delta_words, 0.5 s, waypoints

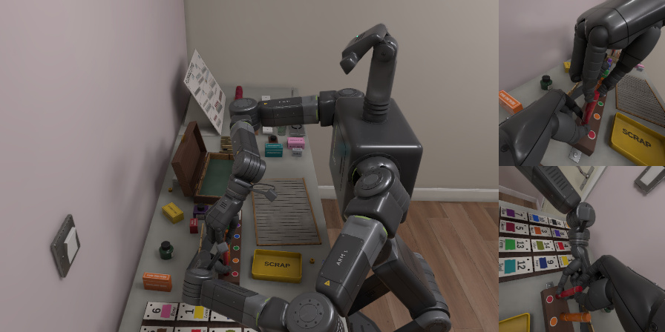R -54 828 854, 0 100 -1, -71 0 -70, 3, tips 12 33 125, 18 57 127, 6 44 76, -9 40 67, -21 39 61. L -54 910 849, 57 67 47, 63 0 -77, 2, tips 15 -35 125, 15 -60 126, 7 -45 63, -10 -43 56, -22 -42 51. Base. Camera 980, 1 56 83, 100 -2 0

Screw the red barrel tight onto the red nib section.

R right 0 open 7t502496500i498505500m500500500r500500499l500500500 L right 0 close 2t502487496i502513496m500500500r500501500l500500500
